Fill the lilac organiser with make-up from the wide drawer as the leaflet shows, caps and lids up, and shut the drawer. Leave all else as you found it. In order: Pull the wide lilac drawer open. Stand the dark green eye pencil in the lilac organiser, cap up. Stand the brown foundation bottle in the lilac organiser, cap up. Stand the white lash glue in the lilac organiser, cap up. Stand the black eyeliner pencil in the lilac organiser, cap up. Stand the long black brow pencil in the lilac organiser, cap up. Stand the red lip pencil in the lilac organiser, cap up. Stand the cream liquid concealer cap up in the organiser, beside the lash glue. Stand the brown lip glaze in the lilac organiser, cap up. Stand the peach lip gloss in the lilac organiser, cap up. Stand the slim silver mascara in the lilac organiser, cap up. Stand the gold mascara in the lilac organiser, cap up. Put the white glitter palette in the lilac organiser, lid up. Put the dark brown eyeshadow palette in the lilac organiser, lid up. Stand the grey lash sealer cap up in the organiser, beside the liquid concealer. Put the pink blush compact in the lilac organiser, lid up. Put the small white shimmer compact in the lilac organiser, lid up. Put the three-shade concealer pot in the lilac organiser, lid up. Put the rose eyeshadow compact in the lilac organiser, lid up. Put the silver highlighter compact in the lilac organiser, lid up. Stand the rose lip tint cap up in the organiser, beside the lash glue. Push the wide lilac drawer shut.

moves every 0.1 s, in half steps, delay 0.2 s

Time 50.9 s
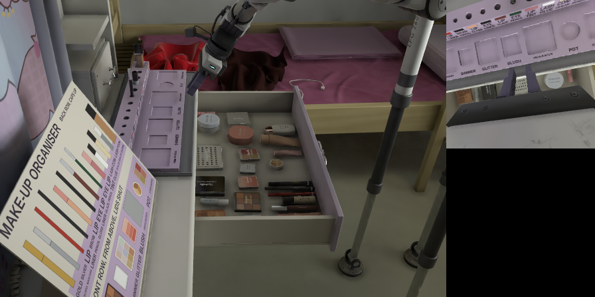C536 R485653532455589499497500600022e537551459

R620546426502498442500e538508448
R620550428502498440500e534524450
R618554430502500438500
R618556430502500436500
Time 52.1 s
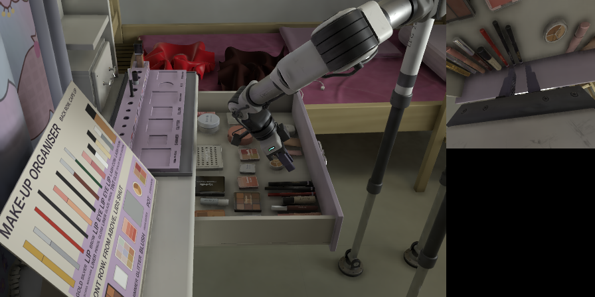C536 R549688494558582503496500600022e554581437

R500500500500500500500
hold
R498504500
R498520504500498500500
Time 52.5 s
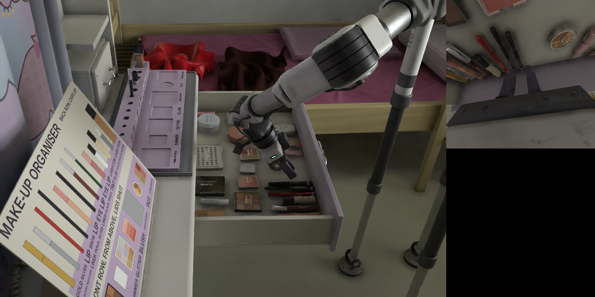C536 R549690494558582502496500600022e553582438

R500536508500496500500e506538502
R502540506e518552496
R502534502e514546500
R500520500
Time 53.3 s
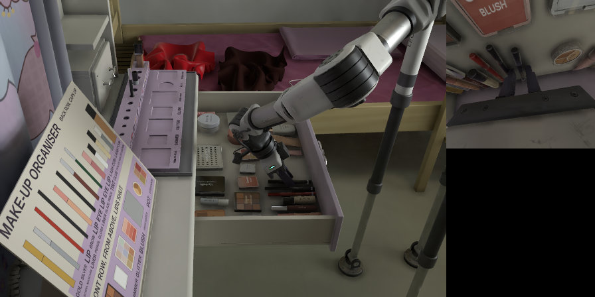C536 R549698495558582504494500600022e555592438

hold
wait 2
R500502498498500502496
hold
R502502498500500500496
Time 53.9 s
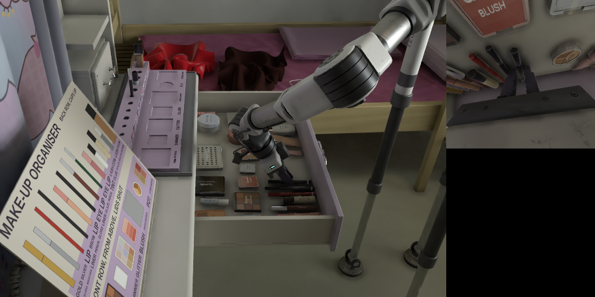C536 R549698495557582504494500600014e555592438

hold
R502502500500500500497
hold
hold
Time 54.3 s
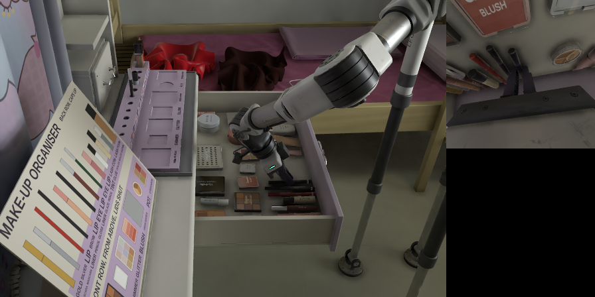C536 R549698495557582504494499600010e556592438

hold
R496476500
R490450500
R476430504498500508500
R458422512498500518500
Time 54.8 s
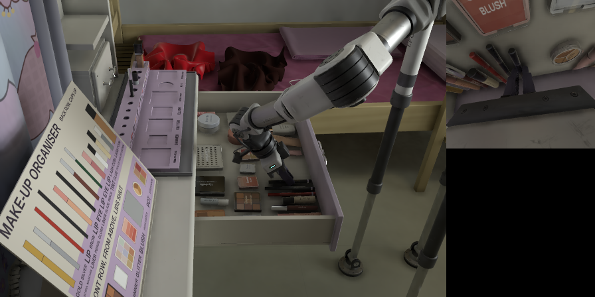C536 R548695495557582504494500600010e556588437

R428420522500500534500
R404420530498500546500
R394420534498500552500
R392420536498500552500
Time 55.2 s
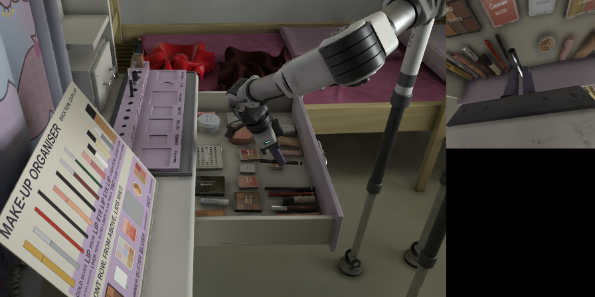C536 R534676499536593502494500600010e555573436

R388420534498502552500
R386424534498502554500
R382430532498500556500
R376436528498500556500e488478516
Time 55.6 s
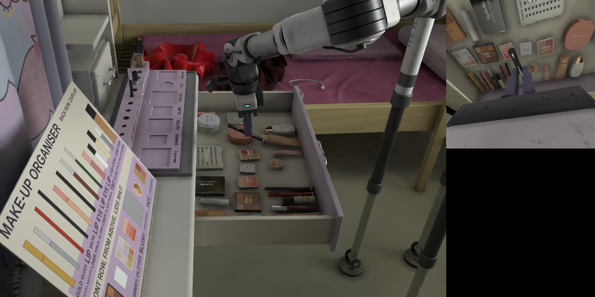C536 R513661506502600500495500600010e553559439

R372444526498502556500
R368452524498502558500
R364456524498500560500
R364460522498500558500
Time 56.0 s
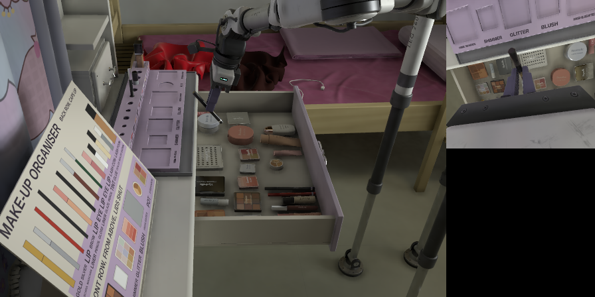C536 R486647512461592499496500600010e549556443

R370464520498502556500
R382470518498502550500
R402486510498500536500
R420504504498500520500
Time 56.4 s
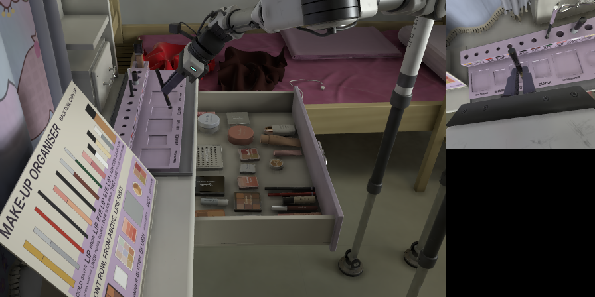C536 R454638518425566499497499600010e543564449

R434516498
R448520496
R472514496500498502500
hold
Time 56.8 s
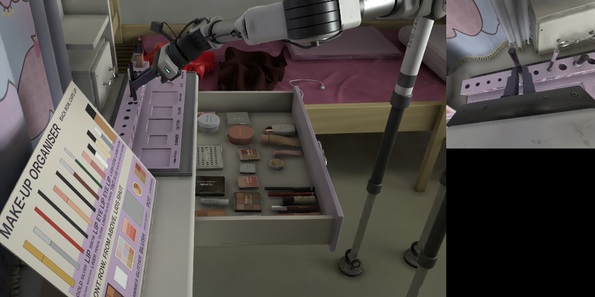C536 R440639519419559498497499600010e538569454

R500502498500500500500
R500502498
hold
hold
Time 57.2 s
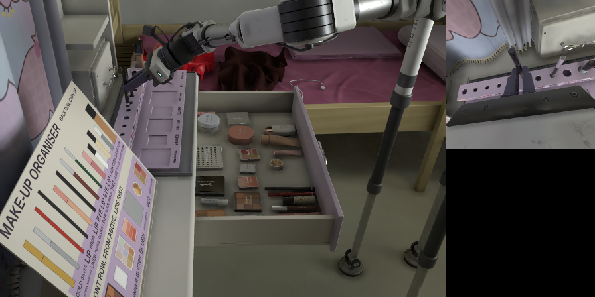C536 R438640518419558498497499600010e537570455

hold
R500510500
R500518500498500500500
R500520500
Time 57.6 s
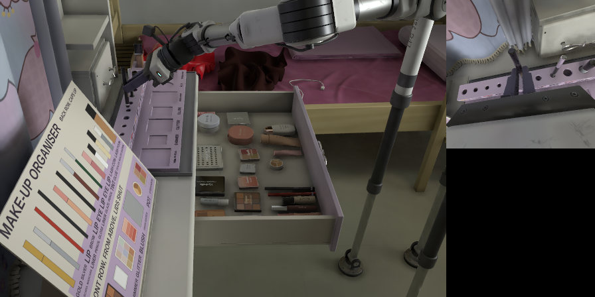C536 R438641518419558498497499600010e537571455

R500520500
R502526500
R502534500
R500534500
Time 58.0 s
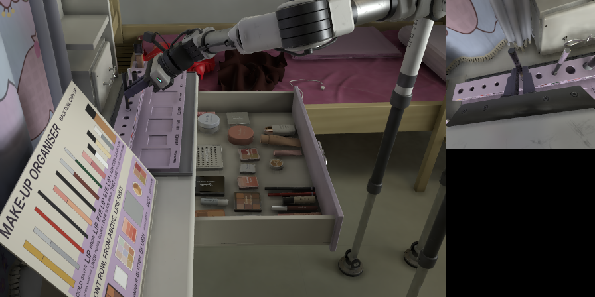C536 R438646518419558497497500600010e537574456

R500532500
R500518500
hold
hold
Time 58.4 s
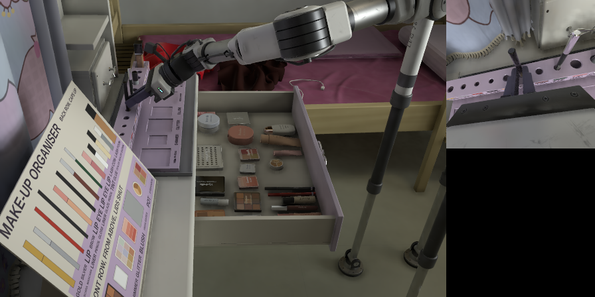C536 R438651518418558497497500600010e537579457

R502504500500500500504
hold
hold
hold
hold
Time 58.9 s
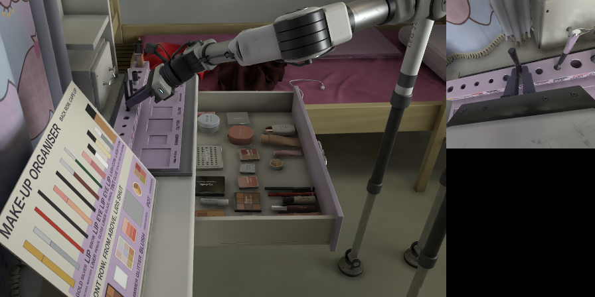C536 R438651518418557497497500600014e537579456

hold
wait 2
R502498500
R520482502
R540468500500500498500
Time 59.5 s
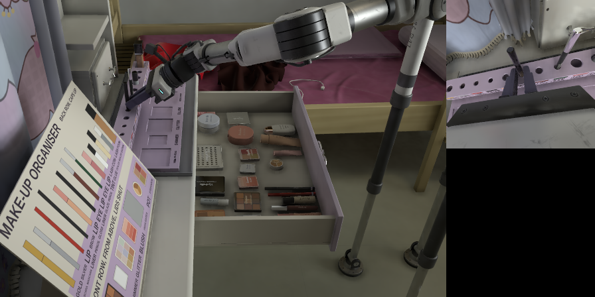C536 R439651518418558497497500600014e537579456

R562466494500500492500
R580476488502500484500
R602498476502500472500
R622520464502500458500
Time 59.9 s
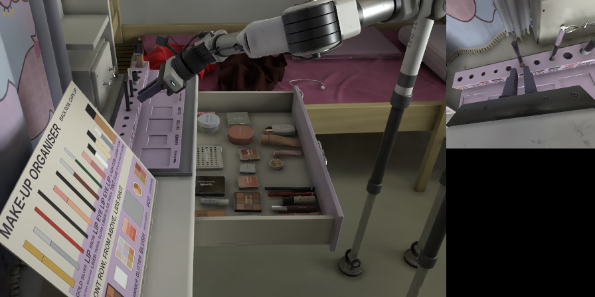C536 R451645517422563498497500600014e541571450

R630532458502500452500
R632534458502500450500e542454466
R632536458502500448500e542460468
R630538460502500448500e536466476
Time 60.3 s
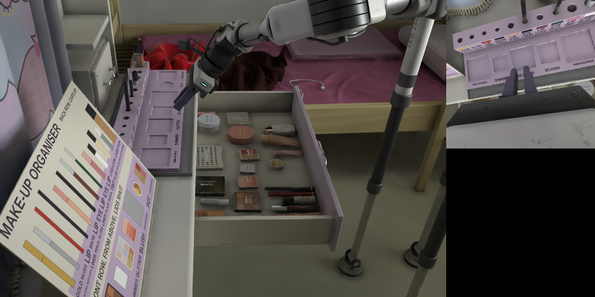C536 R478651509446584499497500600014e551560441

R626542462502500446500e528476482
R624544464502500444500e520490488
R620548466500500442500e514506486
R616550468500500440500
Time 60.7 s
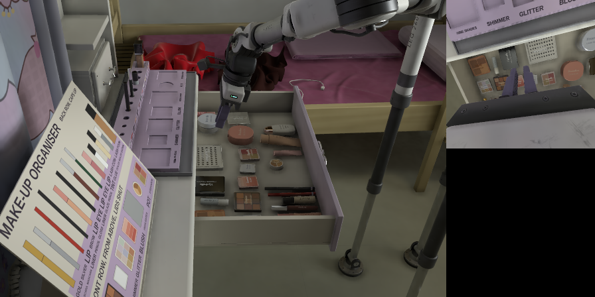C536 R509661500487599500497500600014e558555436

R614550468502500438500
R614552468502500438500
R612550470502500438500
R606550472502500442500
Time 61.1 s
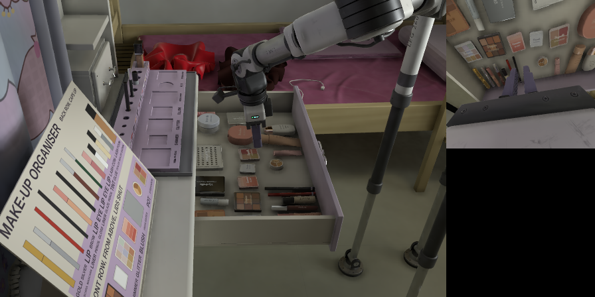C536 R534671493531595501497500600014e559561434

R584556478500500456500
R558564486500500472500
R534564494500500486500
R516554498e502556504
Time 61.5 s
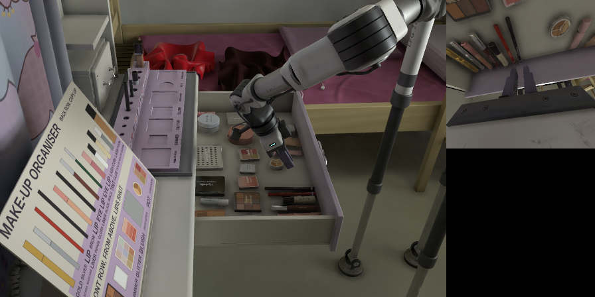C536 R549682489556583502497500600014e557575434

R506532500e506538500
hold
hold
hold
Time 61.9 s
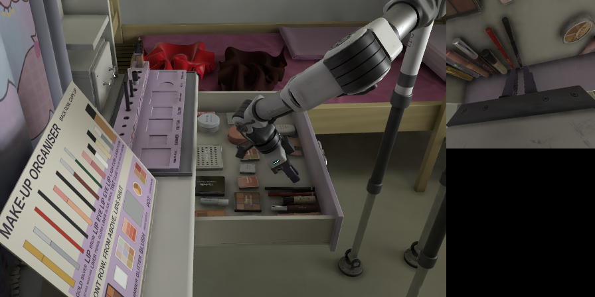C536 R551690489557582502497500600014e558582434

hold
R500520498500502500500
R500540498e504540504
R502544500500502500500e514552500
R502534500e510540502
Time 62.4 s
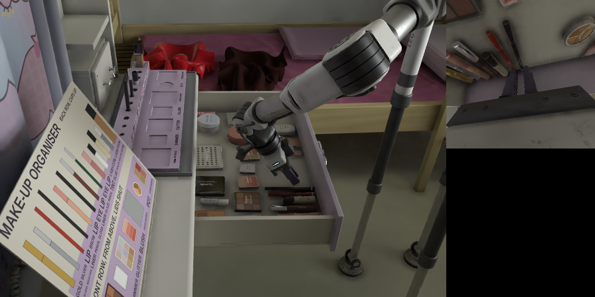C536 R551694489558582501498500600014e558586435

R500520500e502520504
Re500508502
hold
hold
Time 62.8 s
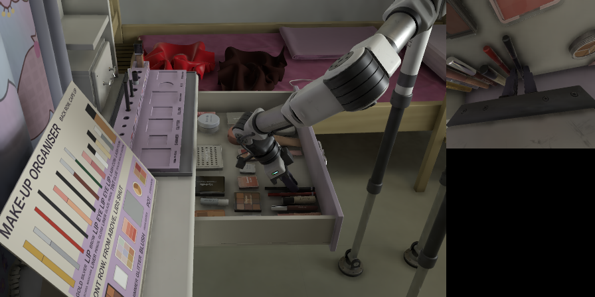C536 R551698489558582501499500600014e559591435

R498504500500500500496
hold
hold
R500504500498500502500
hold
